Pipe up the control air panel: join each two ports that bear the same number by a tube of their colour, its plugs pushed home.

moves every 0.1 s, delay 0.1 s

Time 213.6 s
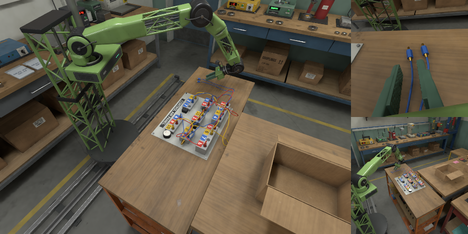C546 R552708553417554512515500599026e531585536

R475509504
R481512503500500499500
R486513502
R492514501
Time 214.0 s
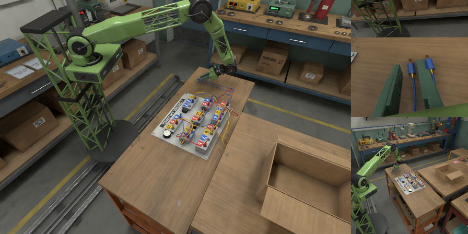C546 R541712555417555512515500599026e530581538

R497513501
R499507500
hold
R500500500500500500474
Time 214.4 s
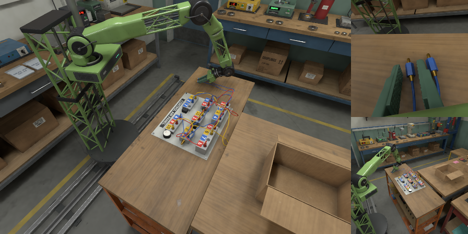C546 R539717555417555512515500599026e530584538

hold
hold
hold
hold
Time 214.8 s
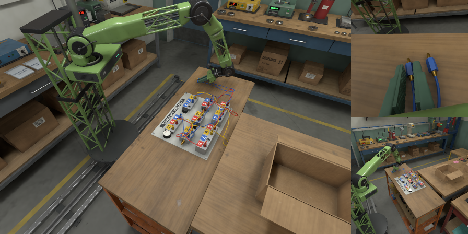C546 R539717555417555512515500599014e530584538

hold
hold
hold
R500484499500500499500
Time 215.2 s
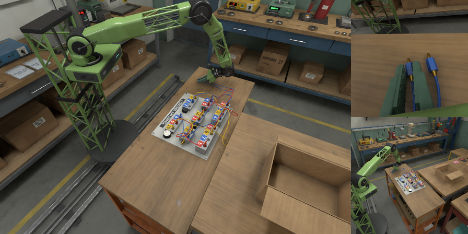C546 R539717555417555512515500599013e530584538

R500468498500500497500
R500463496499500489500
R502468495498500482500
R502468493497500478500
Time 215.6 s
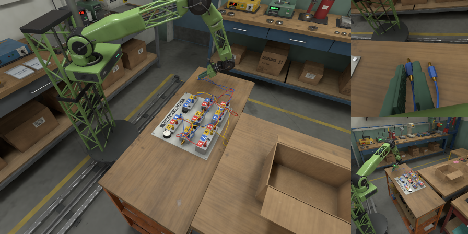C546 R539705554424564512515499599013e527570538

R502467491497500477500
R500468485497501477500
R497471475497502476500
R493476464496502475500
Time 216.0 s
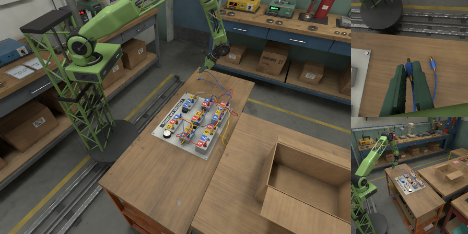C546 R539691548450586510515497599013e515540535

R490482456495503475500
R488488452495504476500
R487493449495504476500
R486496448494503477500
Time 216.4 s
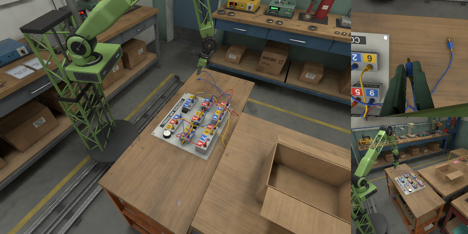C546 R535684529485599507519496598013e502517524

R486498448493503478500
R486501449494504479500
R486504449494504480500
R485507448494504480500
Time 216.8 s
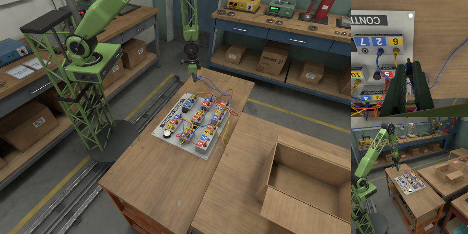C546 R529684507518598499523497597013e495508510

R486514449493504481500
R487520453493504483500
R490529461494503485500
R492536470495502486500
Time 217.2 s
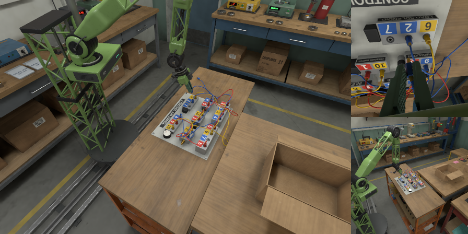C546 R523690485543590489528499596013e500516494

R496538481496501491500
R498534491498500496500
R499521497
R500509499
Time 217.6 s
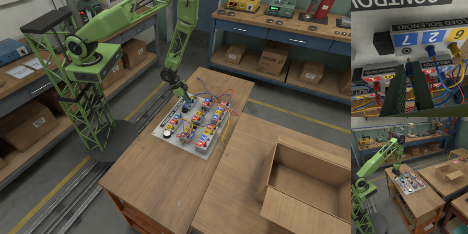C546 R522705478553584485529499596013e512538483

hold
hold
R500503500
R500505500
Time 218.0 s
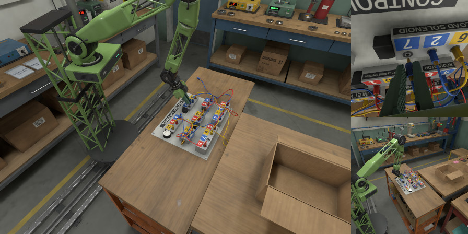C546 R522706478553584485529499596013e513540483

R500508500
R500509500
R500511500
R500512500
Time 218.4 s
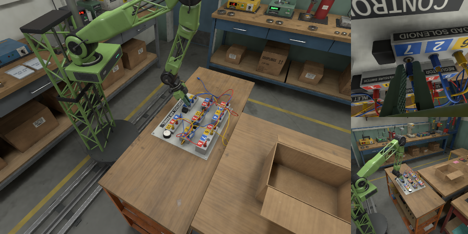C546 R522709478553584485529499596013e515544482

R500514500
R500514500
R500513500500501502500
R500512500
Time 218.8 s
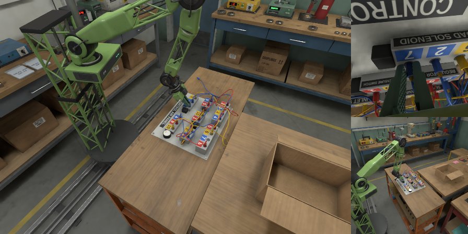C546 R522711478555582484529499596013e517548482

R500506500501500504500
R500500500
R500498500
hold
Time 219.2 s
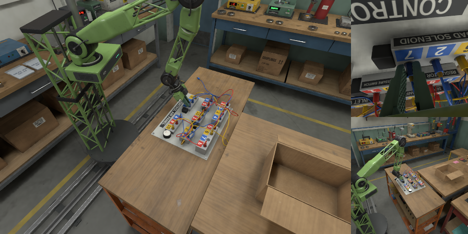C546 R522711478552584484529500596013e516546482

hold
R500500500
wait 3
R500500500500500500513
hold
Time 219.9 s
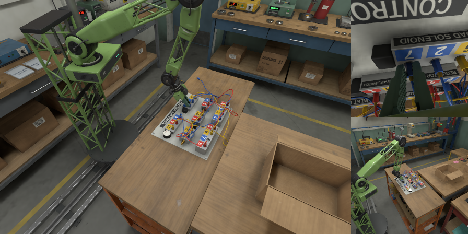C546 R522711478552584484529500596013e516546483

hold
hold
R499499500
R495490502
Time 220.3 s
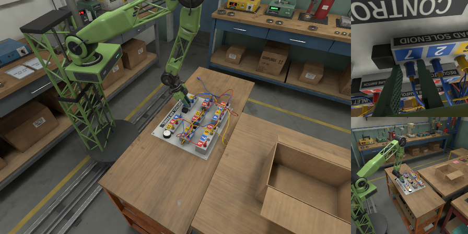C546 R522711478552584484529500596026e516546483

R490478505500501501500
R488467508501504505500
R489461511503507509500
R494457515505509511500
